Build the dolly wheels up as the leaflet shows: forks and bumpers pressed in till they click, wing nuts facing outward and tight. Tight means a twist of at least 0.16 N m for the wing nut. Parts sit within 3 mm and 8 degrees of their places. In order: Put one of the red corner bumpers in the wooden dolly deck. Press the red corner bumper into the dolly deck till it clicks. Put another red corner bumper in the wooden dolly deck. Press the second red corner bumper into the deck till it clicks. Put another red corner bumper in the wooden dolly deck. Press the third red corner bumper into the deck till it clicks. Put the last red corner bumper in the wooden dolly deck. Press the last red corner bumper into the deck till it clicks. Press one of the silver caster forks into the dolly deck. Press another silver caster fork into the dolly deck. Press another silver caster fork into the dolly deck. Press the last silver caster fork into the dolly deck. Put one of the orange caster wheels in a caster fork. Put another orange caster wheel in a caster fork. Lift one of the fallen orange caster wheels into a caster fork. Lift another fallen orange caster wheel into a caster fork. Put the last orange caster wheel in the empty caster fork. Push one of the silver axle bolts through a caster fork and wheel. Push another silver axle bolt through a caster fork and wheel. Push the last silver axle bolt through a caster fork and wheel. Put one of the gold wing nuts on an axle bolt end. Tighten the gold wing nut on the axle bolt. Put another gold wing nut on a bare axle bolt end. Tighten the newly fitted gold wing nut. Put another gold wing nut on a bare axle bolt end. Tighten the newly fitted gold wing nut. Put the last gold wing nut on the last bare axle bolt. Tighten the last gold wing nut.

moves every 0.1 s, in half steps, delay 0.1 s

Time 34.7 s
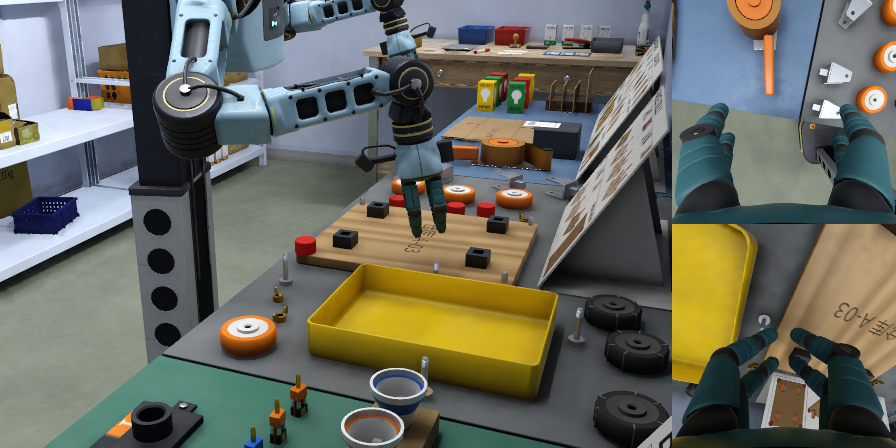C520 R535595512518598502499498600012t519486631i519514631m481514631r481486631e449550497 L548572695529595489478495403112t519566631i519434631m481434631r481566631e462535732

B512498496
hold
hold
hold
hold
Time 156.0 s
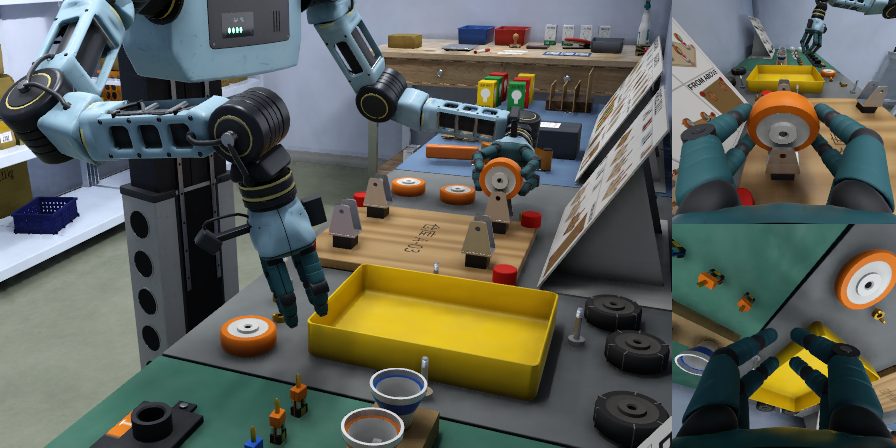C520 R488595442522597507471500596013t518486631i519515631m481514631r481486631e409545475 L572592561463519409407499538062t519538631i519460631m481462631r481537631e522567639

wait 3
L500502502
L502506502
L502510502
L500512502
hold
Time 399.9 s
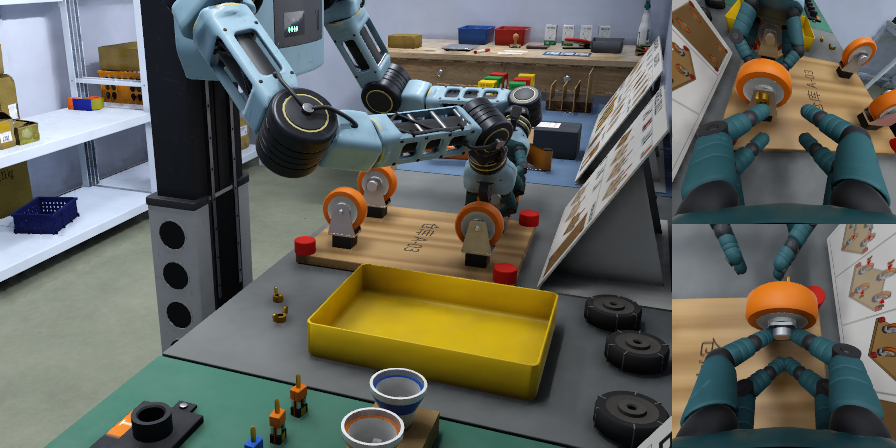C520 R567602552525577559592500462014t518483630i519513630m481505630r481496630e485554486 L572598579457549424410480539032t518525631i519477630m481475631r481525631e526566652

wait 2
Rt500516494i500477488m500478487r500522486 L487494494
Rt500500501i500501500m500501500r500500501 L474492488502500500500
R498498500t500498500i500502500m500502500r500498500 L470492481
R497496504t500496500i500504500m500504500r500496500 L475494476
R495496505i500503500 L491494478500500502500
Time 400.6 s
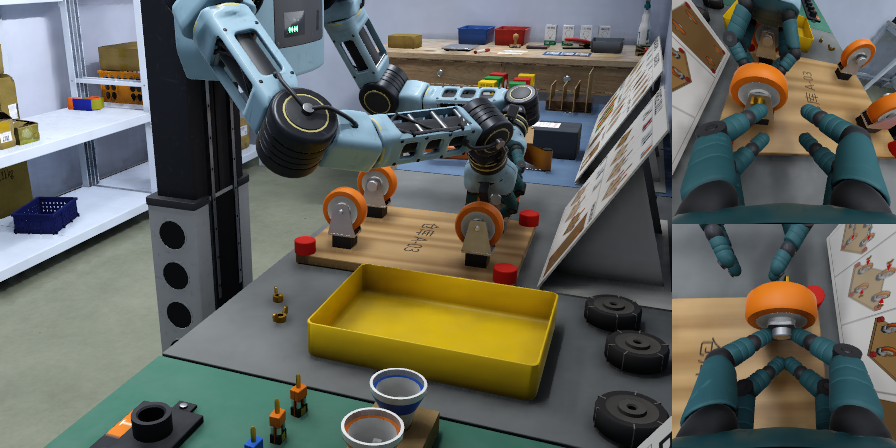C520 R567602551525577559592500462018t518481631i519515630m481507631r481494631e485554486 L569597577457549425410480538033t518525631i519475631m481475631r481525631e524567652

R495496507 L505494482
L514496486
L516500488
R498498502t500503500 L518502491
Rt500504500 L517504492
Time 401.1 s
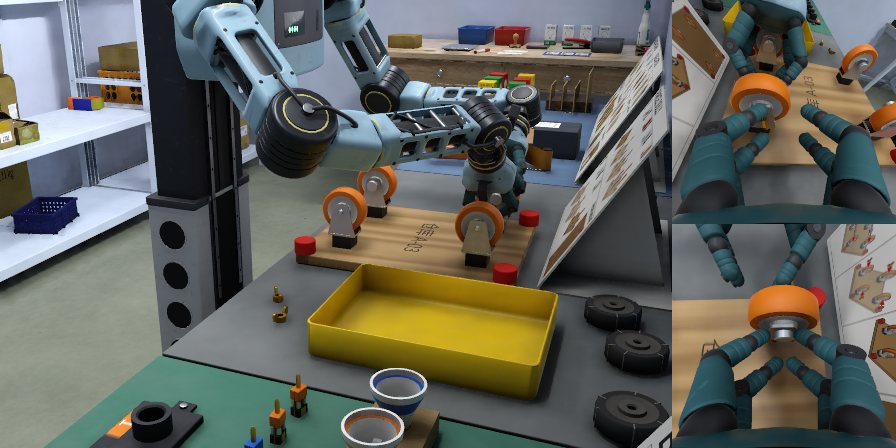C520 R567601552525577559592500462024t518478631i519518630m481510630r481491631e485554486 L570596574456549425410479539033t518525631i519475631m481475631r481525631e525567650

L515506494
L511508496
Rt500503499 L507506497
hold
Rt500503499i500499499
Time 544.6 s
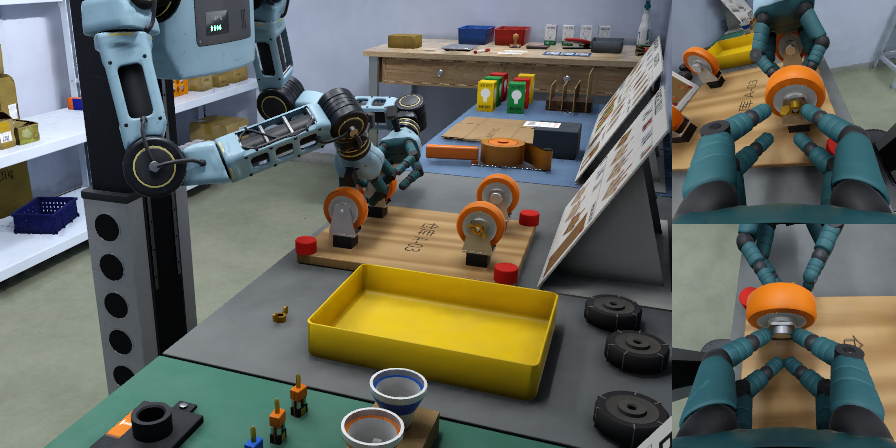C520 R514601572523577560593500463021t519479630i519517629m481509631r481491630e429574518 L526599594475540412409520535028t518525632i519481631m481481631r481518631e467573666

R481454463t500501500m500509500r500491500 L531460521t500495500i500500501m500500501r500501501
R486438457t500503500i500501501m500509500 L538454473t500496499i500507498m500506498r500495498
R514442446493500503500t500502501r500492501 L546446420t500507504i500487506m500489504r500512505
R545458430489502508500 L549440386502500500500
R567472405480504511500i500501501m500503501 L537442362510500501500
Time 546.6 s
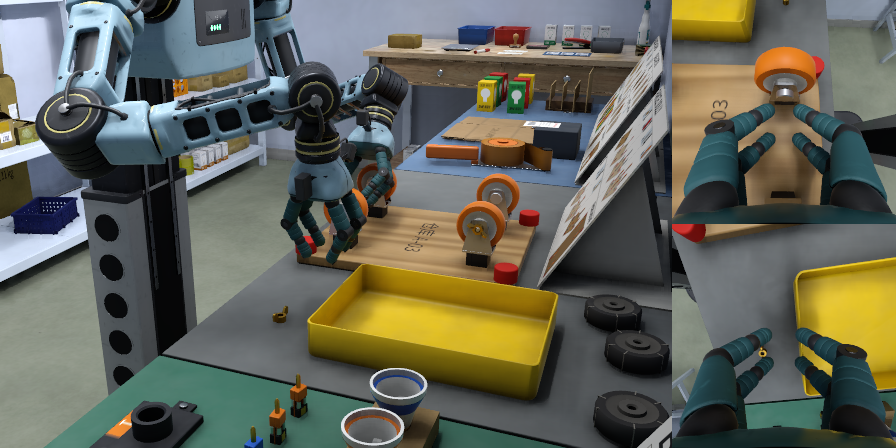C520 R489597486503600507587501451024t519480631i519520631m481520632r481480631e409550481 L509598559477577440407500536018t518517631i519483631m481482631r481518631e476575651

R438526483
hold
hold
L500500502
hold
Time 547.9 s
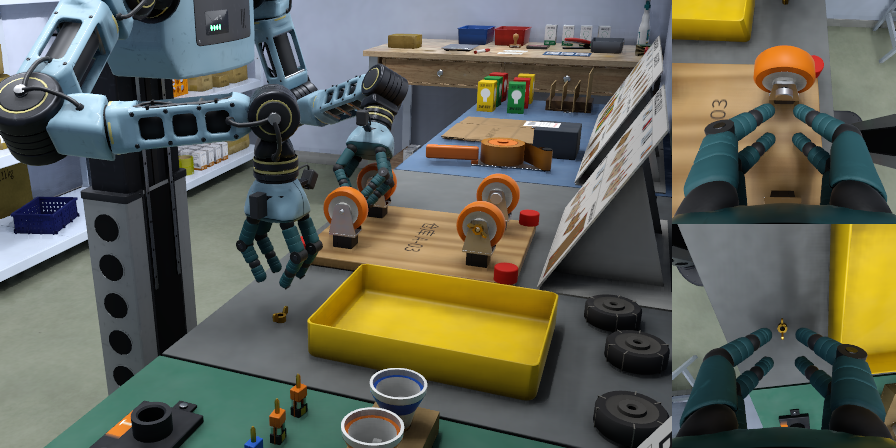C520 R479601482500600500586500450024t519480631i519520631m481520632r481480631e402547481 L509598559477577440407500536018t518517631i519483631m481482631r481518631e476575651

hold
R499532506t500504500i500496500m500496500r500504500
R500562510t500508497i500488496m500487495r500512496
R500580512500498502500t500503500i500497500m500496500r500504500
R499576510t500509496i500486494m500484494r500515494
R499556506498498500500t500497501i500503501m500502501r500498501
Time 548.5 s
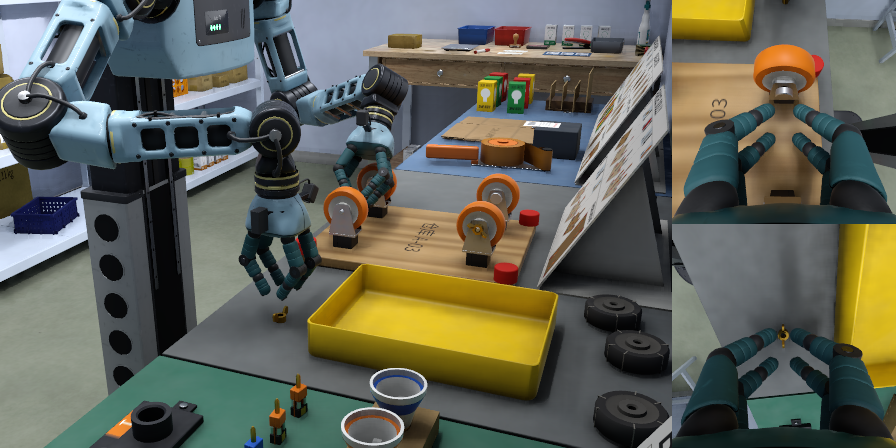C520 R479608483500600500586500450011t519486630i519513629m481513629r481487630e403550482 L509598559477577441407500536018t518517631i519483631m481482631r481518631e476575651

R497536504t500498501m500504501r500496501
R499518504i500507503
R497508504
Rm500502501r500498501
hold
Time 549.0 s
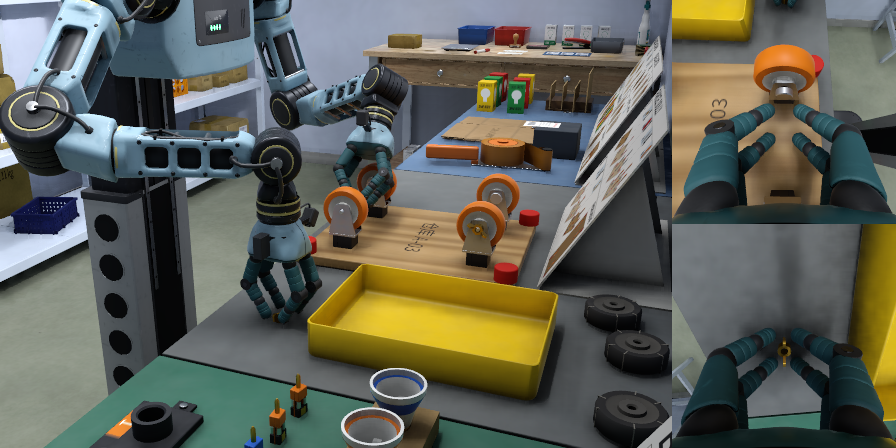C520 R479616484500600500587500450015t519484631i519515630m481515630r481485630e403552484 L509598559477577441407500536018t518517631i519483631m481482631r481518631e476575651

hold
Rt500504500i500496500m500495500r500504500
Rr500505500
Rt500504500i500496500m500495500
Rt500504500i500496500m500495500r500505500
Rt500504500i500496500m500495500r500505500
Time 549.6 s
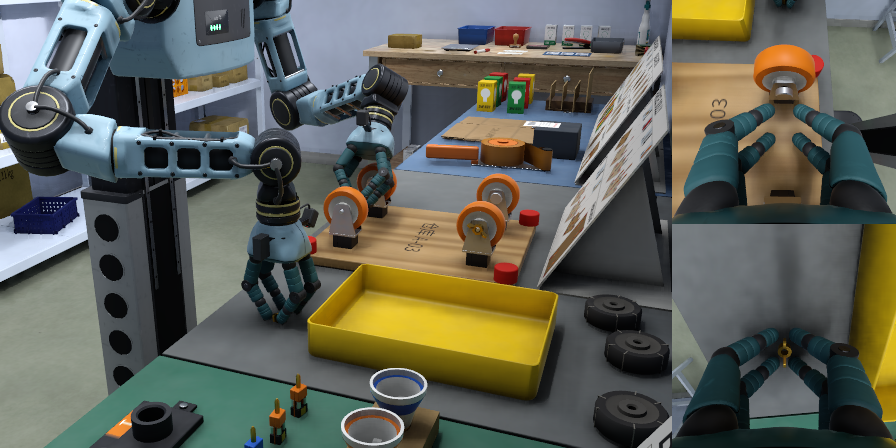C520 R479616484500600500587500450009t519487631i519513631m481512631r481488631e403552484 L509598559477577441407500536018t518517631i519483631m481482631r481518631e476575651

Rt500504500i500496500m500495500r500505500
Rt500504500i500496500m500495500r500505500
Rt500504500i500496500m500500499r500500499
R500498502t500504500i500496500m500500499r500500499
R500492502t500502499i500496498m500494497r500506497
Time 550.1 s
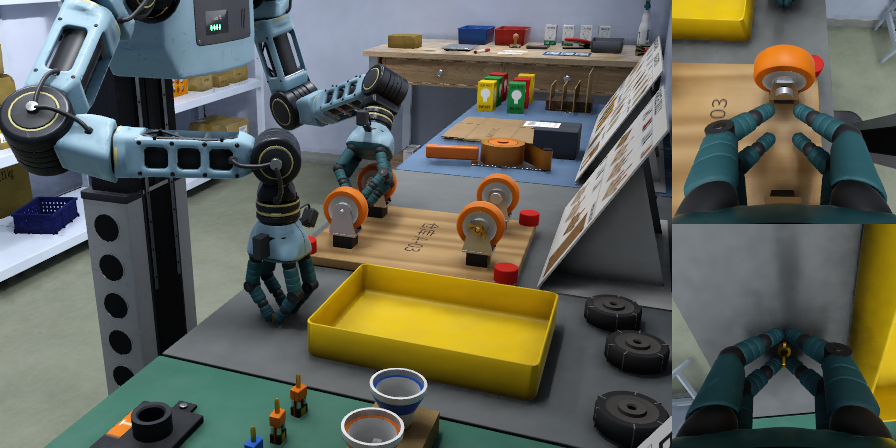C520 R479616484500600500587500450000t519493631i519508631m481508632r481491632e403552484 L509598559477577440407500536018t518517631i519483631m481482631r481518631e476575651

R500484502t500505497i500491495m500488495r500512495
R500468502t500503497i500493496m500490496r500510496
R498458502t500506497i500490495m500485494r500515494
R498464502t500507496i500488493m500483492r500517492
hold
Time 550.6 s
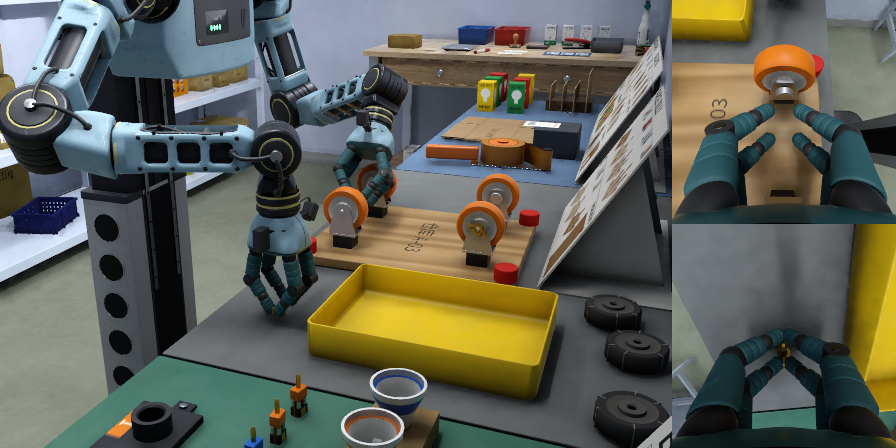C520 R479613484500600500587500450000t519494630i519505630m481507631r481492631e403551483 L509598559477577441407500536018t518517631i519483631m481482631r481518631e476575651

Rt500508496
R500496502i500488494
hold
hold
R502492512513486494500 L499498504498500500500
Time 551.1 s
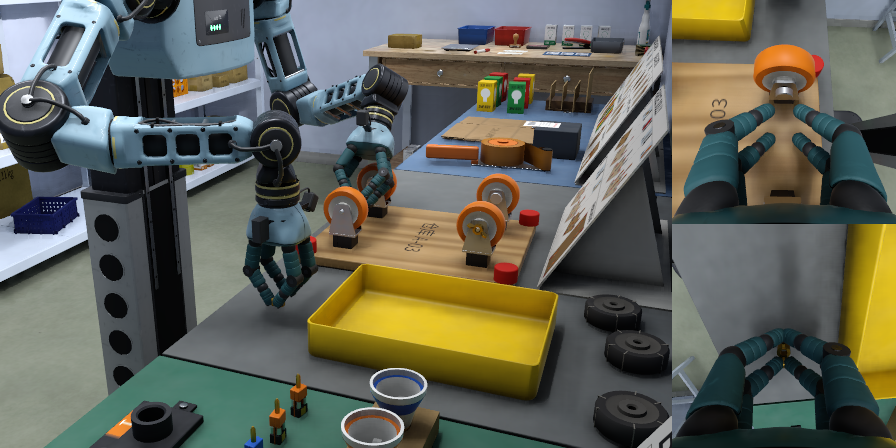C520 R479610484500600500587500450000t519495629i519505629m481507631r481493631e403550483 L509598559477577441407500536018t518517631i519483631m481482631r481518631e476575651

R507488521526470488500 L501498504
R511484532542452478500
R514482539551440469500
R516480543555434460500
R517478545554432451500
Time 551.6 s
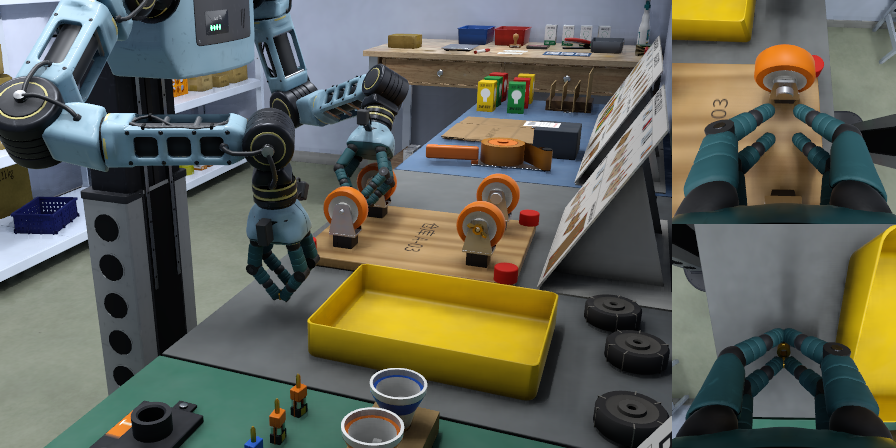C520 R481609488507598518595499469000t519494630i519505630m481507631r481493631e401549482 L509598559477577440407500536018t518517631i519483631m481482631r481518631e476575651

R517478545553434445500
R517480545552438439500
R517480545550442435500
R517482547547446430500
R519482547546450426500
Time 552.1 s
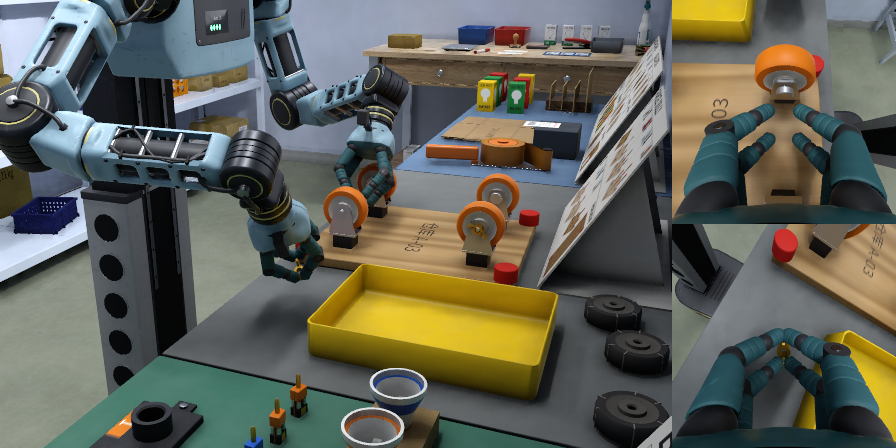C520 R485604498524576561593464509000t519494630i519505630m481507631r481493631e399553486 L509598559477577440407500536018t518517631i519483631m481482631r481518631e476575651

R519482549544456422500
R519482549543460417500
R519482549541466413500
R519484551540474411500
R519484549537480413500
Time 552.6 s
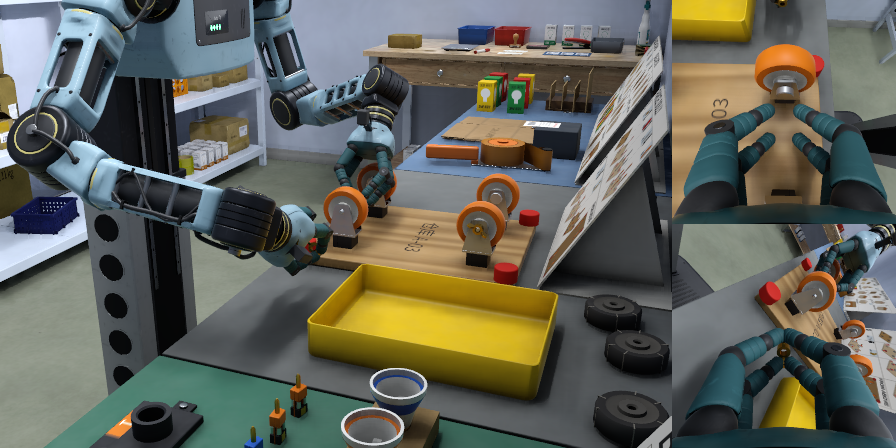C520 R488600507533542585562423514000t519494630i519505630m481507631r481493631e403561493 L509598559477577440407500536018t518517631i519483631m481482631r481518631e476575651

R516486545532488424500
R513488534523492439500
R507492523514496462500
hold
hold
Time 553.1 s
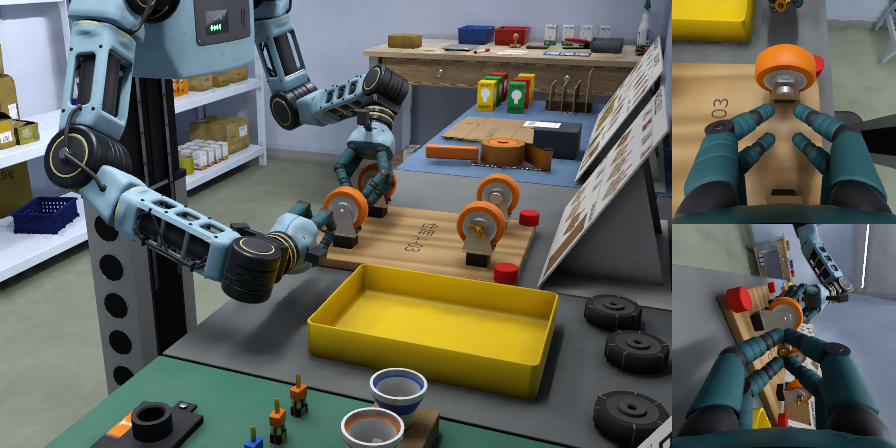C520 R492597515536506593516401500000t519494630i519505630m481507631r481493631e411568502 L509598559477577440407500536018t518517631i519483631m481482631r481518631e476575651

hold
R500498502
hold
hold
L500512490
L497524479
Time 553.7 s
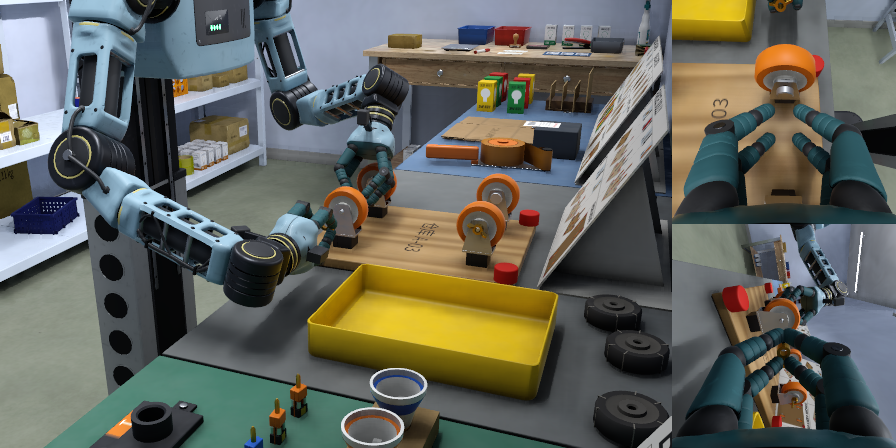C520 R492597515536505593515401499000t519494630i519505630m481507631r481493631e411568502 L509598559477577440407500536018t518517631i519483631m481482631r481518631e476575651

L494524471
L492516473
L489506482
L485500490
L483500491
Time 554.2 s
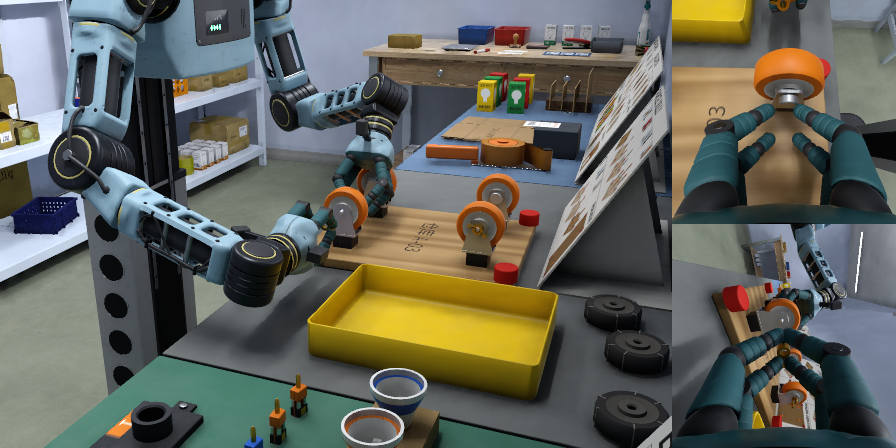C520 R492597515536505593515401499000t519494630i519505630m481507631r481493631e411568502 L508601554477577440407500536018t518517631i519483631m481482631r481518631e476575648

L485498490
L489498490
hold
hold
Lt501500500
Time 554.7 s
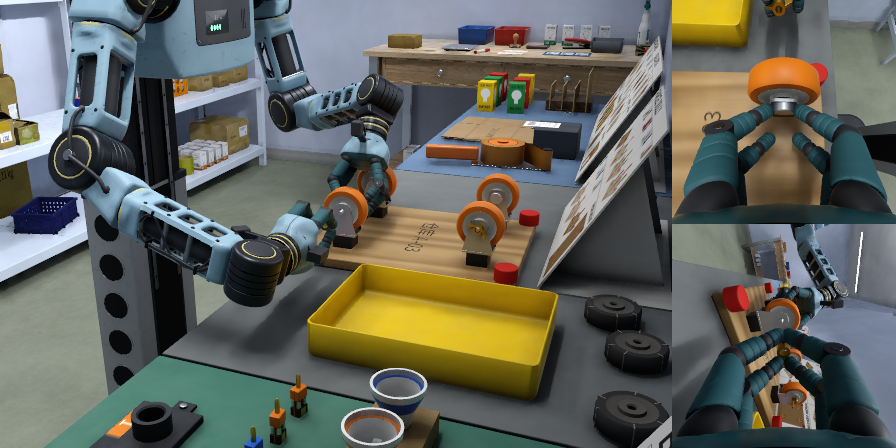C520 R492597515536505593515401499000t519494630i519505630m481507631r481493631e411568502 L506601553477577440407500536019t518518631i519482631m481482631r481518631e475575647

Li500501499
hold
R497500504 Lt500495500m500504500r500495500
R502500514 L496498497
R506502529 L497498495i500500501
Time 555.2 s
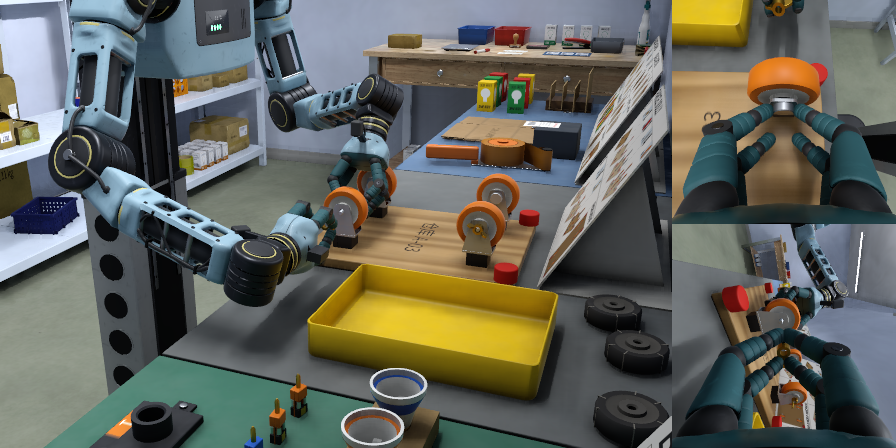C520 R492597515536505593515401499000t519494630i519505630m481507631r481493631e411568502 L506601553477577440407500536019t519517631i519481631m481484631r481516631e475575647

R508504540 Lt500500499m500504500r500495500
R510504544 Lm500504500r500495500
R510506544 Li500500499m500504500r500495500
R510504544 L497500495m500504500r500495500
R509504546 Lt500501500m500504500r500495500
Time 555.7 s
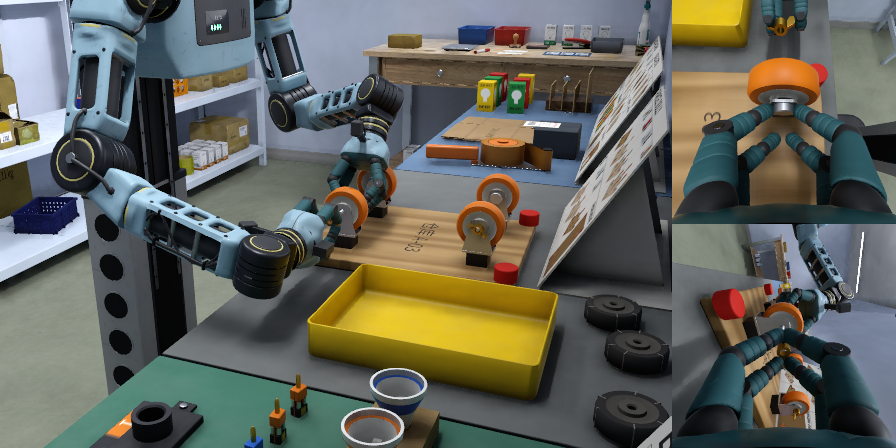C520 R494598523536505593515401499000t519494630i519505630m481507631r481493631e410570506 L506601553477577440407500536020t518517631i519481631m481490631r481508631e475575647

R509504546 Lm500504500r500496500
R509504546 Lm500504500
R510504542 Li500499501m500504501
R509502536 Lt501495499i500508498m500508497r500491496
R508502527 Lm500507496
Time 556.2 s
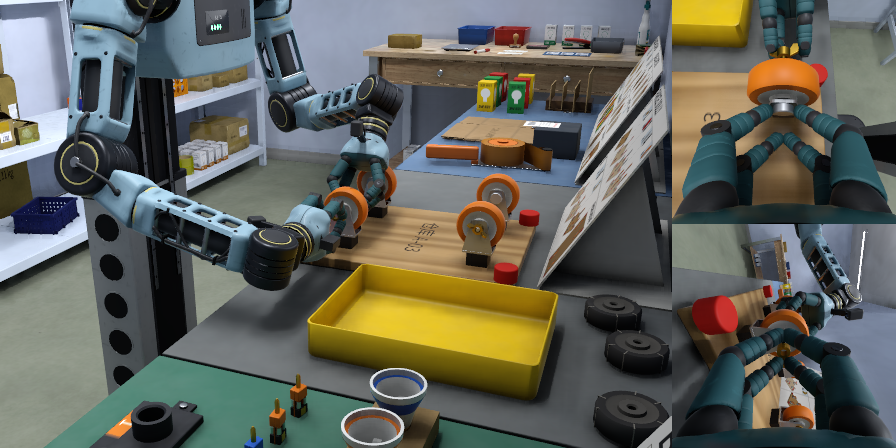C520 R496599532536505593515401499000t519494630i519505630m481507631r481493631e410572510 L506601553477576440407500536020t518517631i519481631m481493632r481506632e475575647

R505500521500500498500 Lm500507496r500490496
R504500517 Lt500494498i500509497m500509495r500489495
Li500510497m500510495r500489495
R501498506503500507500 Lt500493498i500512497m500512495r500488494
R500498502516502541500 Lt500492498i500513496m500513494r500487493
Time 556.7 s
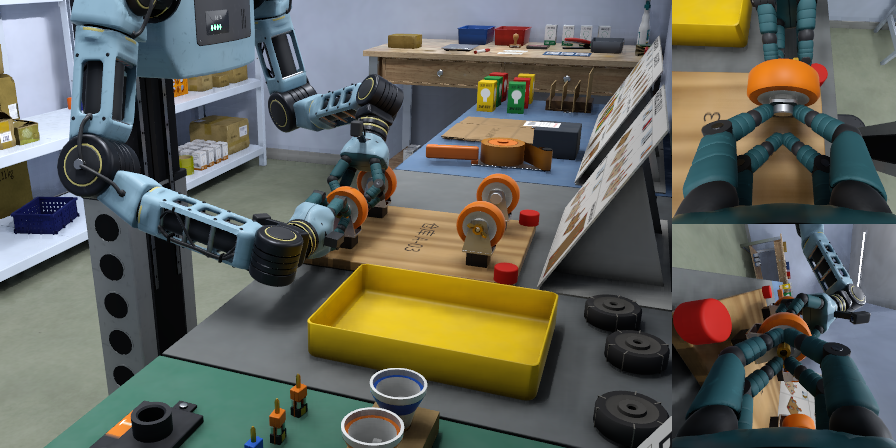C520 R497599535536504593514401499000t519494630i519505630m481507631r481493631e410572511 L506601553477577440407500536017t518516630i519482630m481493631r481505631e475575647

R500496502532504582500 Lt501491497i500514495m500514493r500485492
R502494502546506614500 Li500515494m500515492r500484491
R502494500551506631500 Lt501490496i500517493m500517491r500483490
R502496500554506638500
R502496500554506640500 Lt500489496i500519492m500519490r500481489
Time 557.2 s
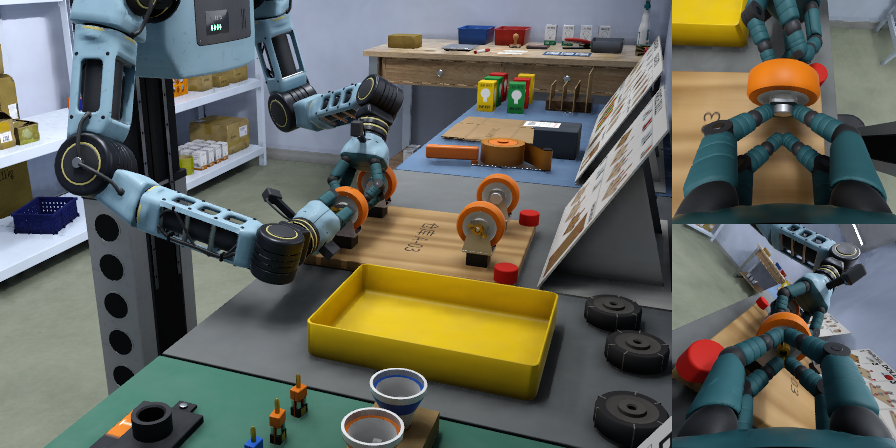C520 R498598535536505593566429478000t519494630i519505630m481507631r481493631e410572509 L506601553477577440407500536016t518515630i519483630m481493631r481504631e475575647

R502498500554508640500e500488472 Lt500488496i500520492m500520489r500480489
R502500500554508640500 Lt500487495i500521491m500521488r500479488
R504500499554508640500 Li500522490m500522487r500478487
R502502498553508633500 Lt500486494i500523489m500523486r500477485
R502500500540506599500 Lt500485494i500525489m500524486r500476485
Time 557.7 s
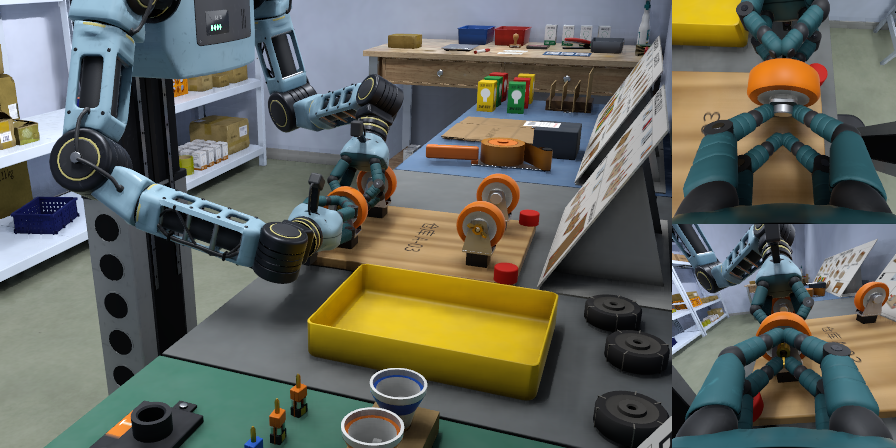C520 R499598535536505593591521464000t519494630i519505630m481507631r481493631e410569504 L506601553477577440407500536015t518515630i519483630m481493631r481504631e475575647

R498500500 Lt500484493i500526487m500525484r500475483
R497500495 Lm500526484r500474483
R493500491 L498498498t500483492i500527486m500527482r500473481
R493500491 Lt500482492i500528486m500528482r500472481
R493498491 Lt500481491i500530484m500529480r500471479
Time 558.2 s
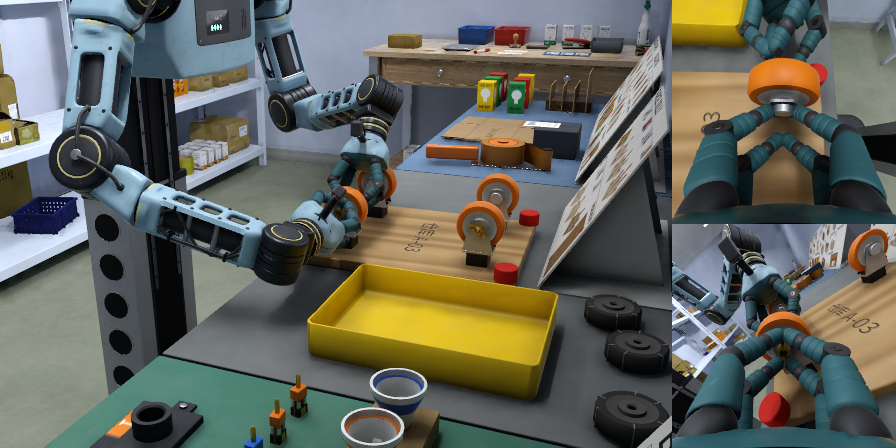C520 R499598534536504593577554467000t519494630i519505630m481507631r481493631e410568502 L506601553477576440407500536015t518515630i519483630m481494630r481504630e475575647

hold
Lt500480490i500532482m500531478r500469477
hold
Lt500478489i500533480m500533476r500467475
Li500534479m500533475r500467474
Lt500477488i500535478m500534474r500466473
Lt500476487i500536477m500535473r500465472
Li500537476m500536472r500464471
R495500495t500506497i500490494m500486492r500513493 Lt500475486i500538475m500536471r500464470
R496500497t500496500i500502499m500498497r500501498 Lt501474486m500537470r500463469
Rt500485501i500515501m500512499r500487500 Lt501473485i500540473m500538468r500462467
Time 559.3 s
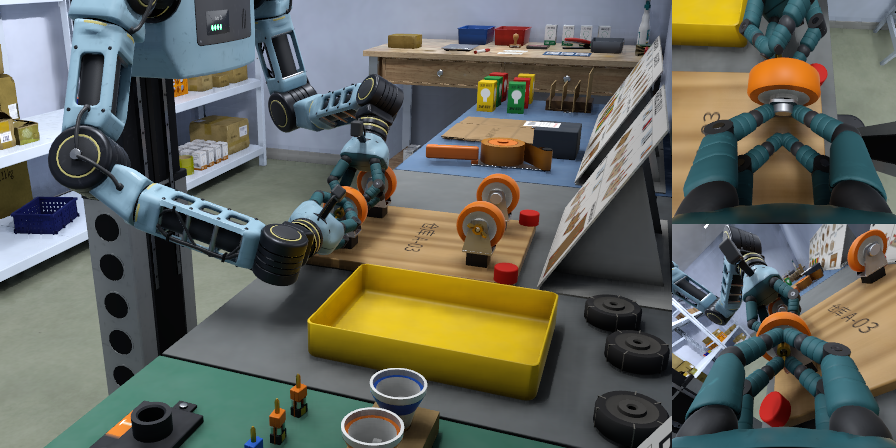C520 R499598534536504593577554467000t519494630i519505630m481507631r481493631e410568502 L506601553477576440407500536015t518515630i519484630m481494630r481503630e475575647

Rt500481502i500520502m500517500r500482501
R498500500t500484501i500518502m500518500r500482500 Lt500472484i500541471m500539466r500461465
Rm500511500r500489500
R499498496498498498500m500504500r500496500
R494496485493498495500
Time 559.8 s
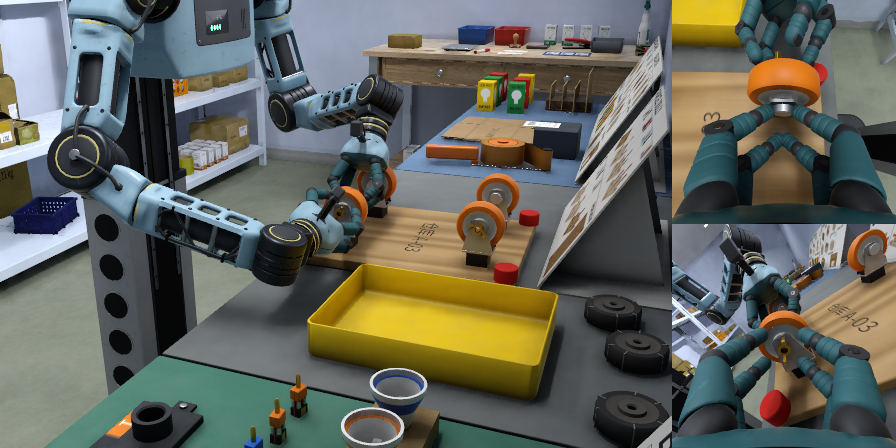C520 R499598534536505593577554467032t519475631i519523631m481525631r481476631e410568502 L506601553477577440407500536015t518514630i519484630m481494630r481503630e475575647

R493496479485498490500
R495496481480496485500
R496496485473496480500
R500496490467494477500
R501496494463494474500
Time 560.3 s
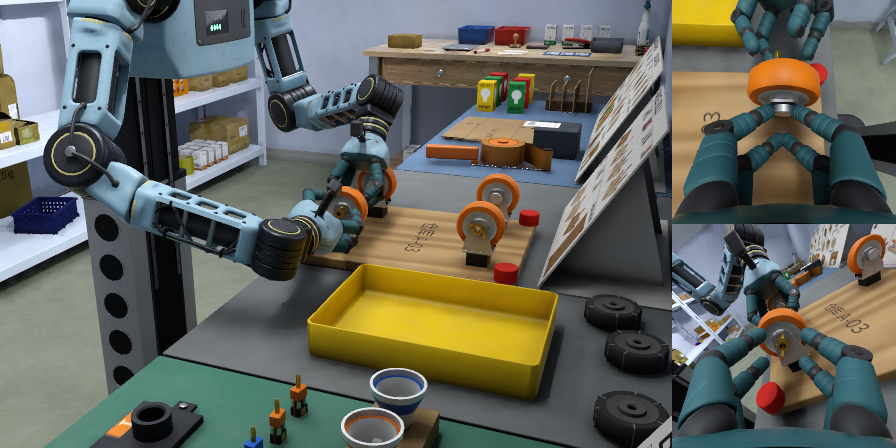C520 R498598531535511593581546464034t519475631i519525631m481525631r481475631e410567500 L506601553477577440407500536015t518515630i519484630m481494630r481503630e475575647

R501496494462494472500
R503496494462494470500
R503496494462494470500
R503496494460494470500
R501496494460494472500e483484481
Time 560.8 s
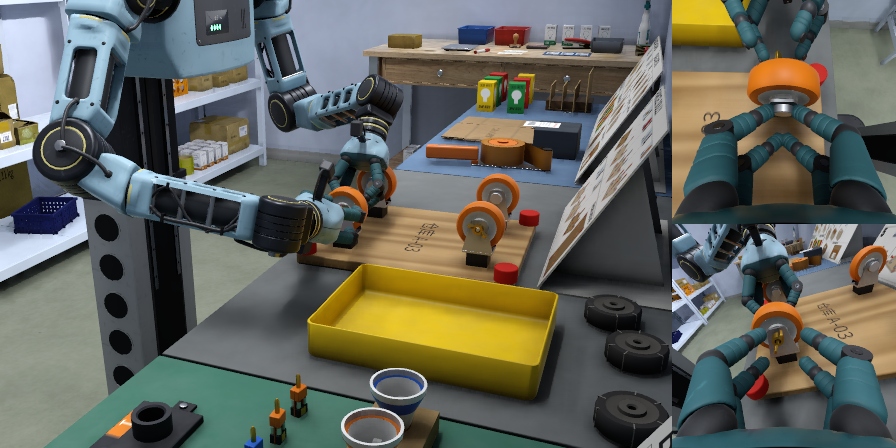C520 R499598529535527590589520459034t519475631i519525631m481525631r481475631e407565497 L506601553477577440407500536015t518515630i519484630m481494630r481503630e475575647

R501496494460494472500
R501496494462494472500
R502496498464494472500
R504496501467494475500
R505496509473496480500
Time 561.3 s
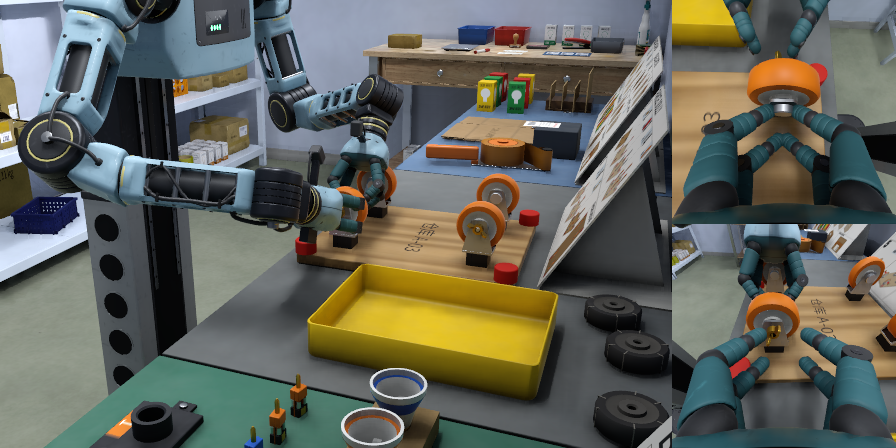C520 R500597528538543582592492461034t519475631i519525631m481525631r481475631e404562494 L506601553477577440407500536015t518515630i519484630m481494630r481503630e475575647

R508498515
R516494517
R531490507
R539492494
R538504490
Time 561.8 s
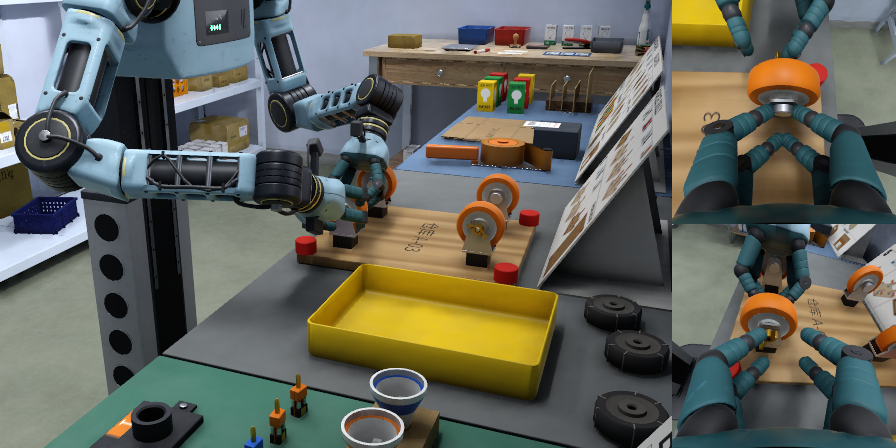C520 R502597530541549577591479464034t519475631i519525631m481525631r481475631e404562494 L506601553477577440407500536015t518514630i519484630m481494630r481503630e475575647

R528520490
R515536494t500502500
R502544500
R487548506t499503500 Li500542470m500540466
R474542510
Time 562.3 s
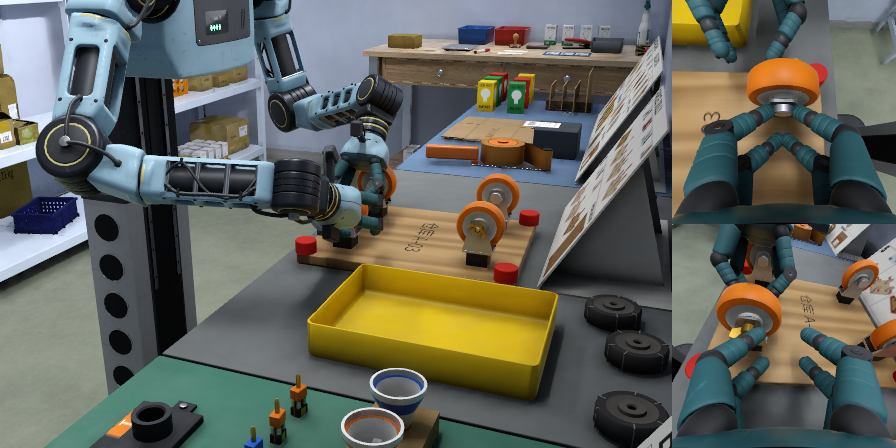C520 R508601529541549577591480465033t519476631i519525631m481525631r481475631e410564496 L506601553477577440407500536015t518515630i519484630m481494630r481503630e475575647

R463530515t499499501
R461512516t499497501
R463492517t499495502
R474472514t500493502
R487456508t500492502
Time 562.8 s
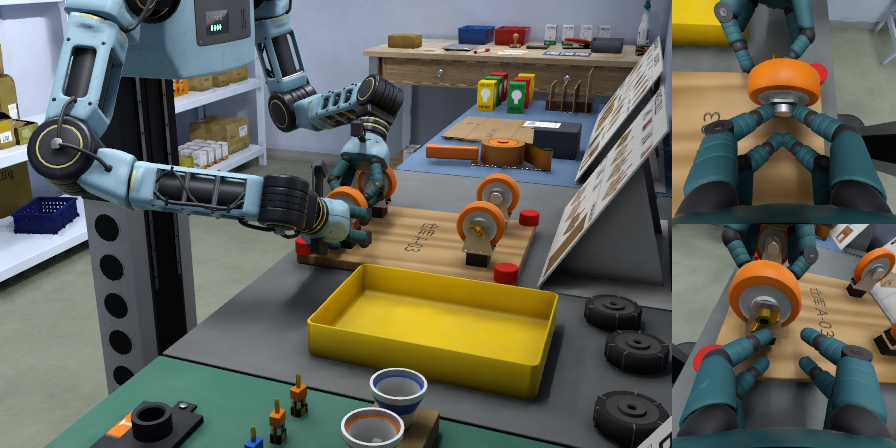C520 R502605531541549577591480464030t518479631i519525631m481525631r481475631e404563496 L506601553477577440407500536015t518515630i519484630m481494630r481503630e475575647

R502450502t501493501
R517452494
R528462490
R534478487t501502499
R532498489t501504499
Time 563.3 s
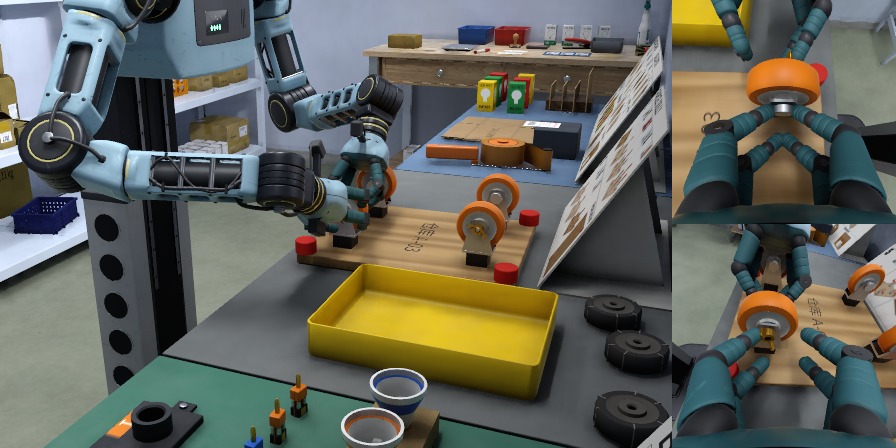C520 R504597530541549577591479465040t518469632i519525631m481525631r481475631e406562494 L506601553477577440407500536015t518515630i519484630m481494630r481503630e475575647

R528518490t500506498
R517534494t500507498
R502546498t500507498
R493546503t499507499
hold
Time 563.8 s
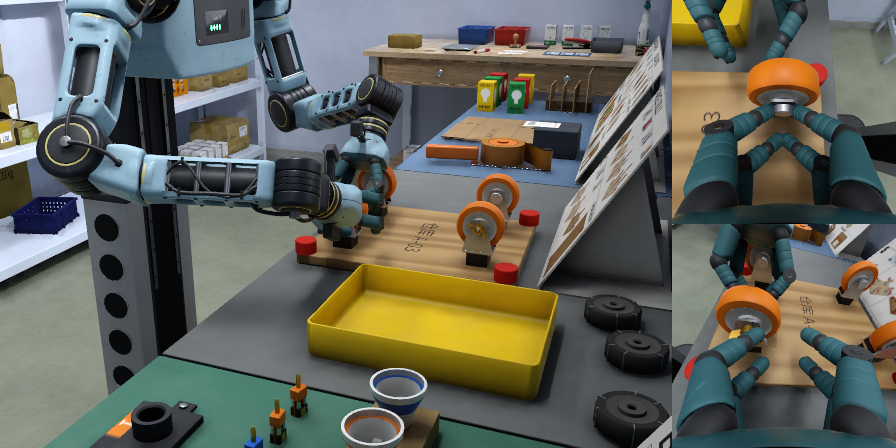C520 R508600529541549577591480465035t519474630i519525631m481525631r481475631e410564495 L506601553477577440407500536015t518515630i519484630m481494630r481503630e475575647

R491518503
hold
Rt500497502
Rt500496502
Rt500494502
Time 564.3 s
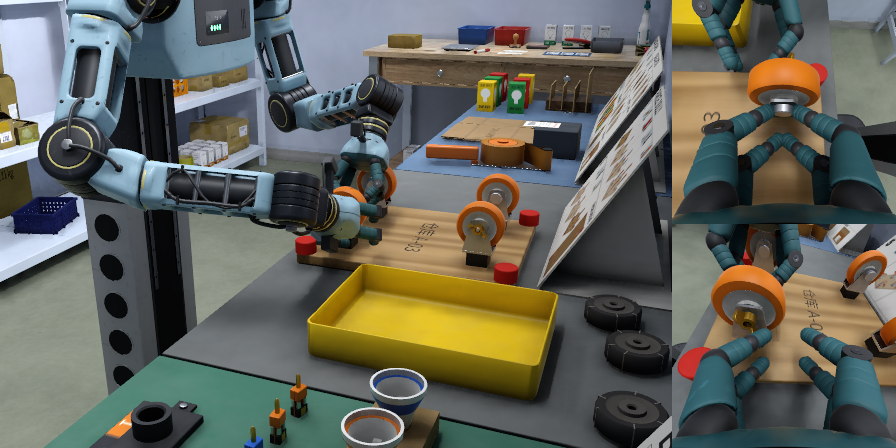C520 R507604529541549577591480464029t519480630i519525631m481525631r481475631e410564496 L506601553477577440407500536015t518515630i519484630m481494630r481503630e475575647

Lt500477488i500536477m500535473r500465472
Rt500494501 Lt500482492i500529484m500528481r500472480
Rt500494501 Lt500488496i500521491m500520489r500480488
Rt500494501 Lt500491497i500516493m500516492r500484491
Rt500494501 Lt501494498i500513495m500513494r500487493
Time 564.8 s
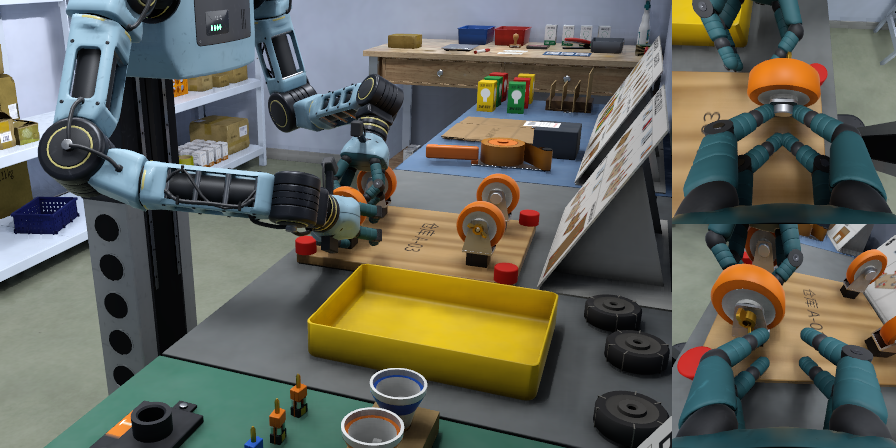C520 R507604529541549577591480464032t519477631i519525631m481525631r481475631e410564496 L506601553477577440407500536015t518515630i519484630m481494630r481503630e475575647

Lt501495499i500510496m500511495r500489495
Rt500495501 Lt501496499i500508497m500509496r500491496
Lt500497499i500507497m500508496r500492496
Rt500495500 Li500506498m500507497r500492497
R491506507 Lt500498500i500505498m500506497r500493497
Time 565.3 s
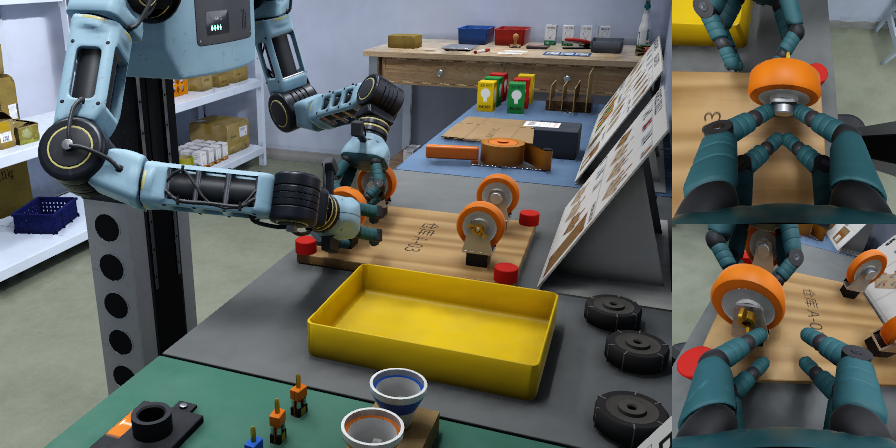C520 R507604529541549577591480464034t519475631i519525631m481525631r481475631e410564496 L506601553477577440407500536016t518516630i519483630m481493631r481504631e475575647

R480516513 Lr500494497
R469516518 Lm500506498
R463508519 Li500505499
R465492519 Lm500506498
R474472514 Lr500494498
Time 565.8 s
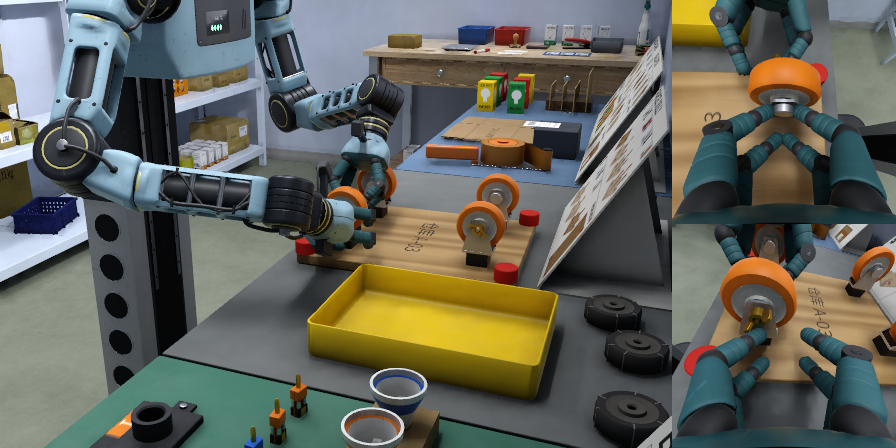C520 R504606530541549577591480464035t519474631i519525631m481525631r481475631e407565497 L506601553477576440407500536017t518516631i519483630m481492631r481505631e475575647

R487460508t500498501
R500452500t500500501 Lm500505498
R515454494t500502500
R526460490t500504500
R534476489t500505499
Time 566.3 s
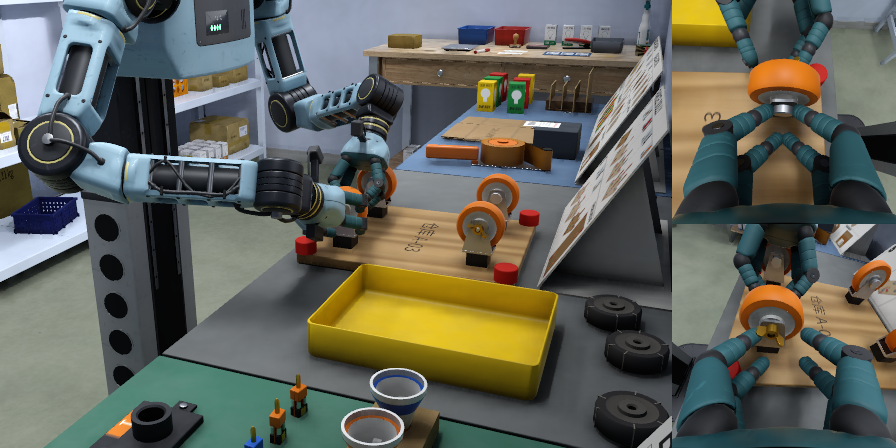C520 R502600532541549577591479465039t518470632i519525631m481525631r481475631e404563495 L506601553477576440407500536017t518516631i519482631m481492631r481505631e475575647

R534494487t500506499
R528514488t500507499
R522532491t500510499
R509546497t500512498
R495558503t499511498
